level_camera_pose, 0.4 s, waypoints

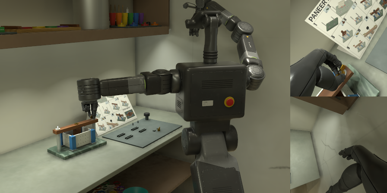R 303 107 2053, 0 100 0, -18 0 98, 96, tips 15 -12 123, 21 106 124, 4 106 125, -13 107 122, -28 104 102. L -297 539 1738, 0 100 0, 48 0 -88, 4, tips 19 -36 122, 24 -60 125, 5 -52 121, -10 -41 57, -22 -41 51. Base. Camera 1515, 0 24 97, 100 1 0
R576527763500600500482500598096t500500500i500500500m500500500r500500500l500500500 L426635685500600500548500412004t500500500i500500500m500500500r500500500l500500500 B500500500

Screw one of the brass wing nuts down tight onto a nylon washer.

L425635685500600499487499401000t497474488i497516494m500503499r499499500
